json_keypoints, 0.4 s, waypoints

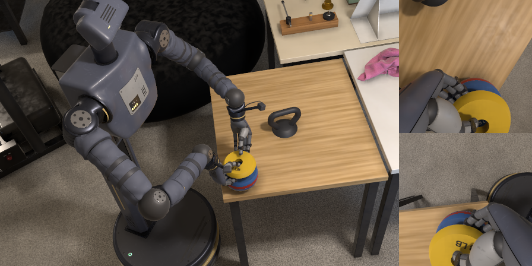R 430 60 135, 31 79 -53, -3 -55 -84, 35, tips 15 22 124, 21 72 126, 4 72 125, -13 72 122, -28 73 109. L 420 151 136, 20 -81 -55, -5 -57 82, 34, tips 15 -22 124, 21 -72 125, 4 -72 125, -12 -71 121, -27 -74 109. Base. Camera 974 -872 1640, -38 53 -76, 89 44 -14
{"right": {"points": [392.4, -34.8, 198.4, 430.5, 75.0, 157.9, 428.6, 45.2, 112.1], "thumb": [15.2, 22.1, 124.0], "index": [21.0, 71.8, 125.8], "middle": [4.0, 71.9, 125.3], "ring": [-12.7, 71.5, 121.9], "little": [-27.6, 73.1, 108.6]}, "left": {"points": [396.0, 248.6, 201.7, 418.4, 135.8, 157.9, 421.1, 166.8, 113.3], "thumb": [14.9, -22.2, 124.3], "index": [20.8, -71.6, 125.4], "middle": [4.1, -71.7, 125.4], "ring": [-12.4, -71.5, 121.5], "little": [-27.2, -74.4, 109.2]}, "base": [0.0, 0.0, 0.000]}

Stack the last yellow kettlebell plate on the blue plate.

{"right": {"points": [392.0, -35.2, 183.5, 429.5, 73.8, 141.2, 427.5, 45.2, 97.8], "index": [21.0, 65.8, 123.8], "middle": [4.1, 71.9, 125.2], "ring": [-12.7, 71.1, 121.0], "little": [-26.9, 71.4, 109.1]}, "left": {"points": [394.4, 249.3, 185.6, 416.7, 138.1, 139.3, 418.7, 166.6, 98.5], "thumb": [15.4, -22.6, 124.0], "index": [20.7, -62.8, 123.6], "middle": [4.1, -71.8, 125.4], "ring": [-12.4, -72.1, 121.9], "little": [-27.2, -74.9, 108.9]}}
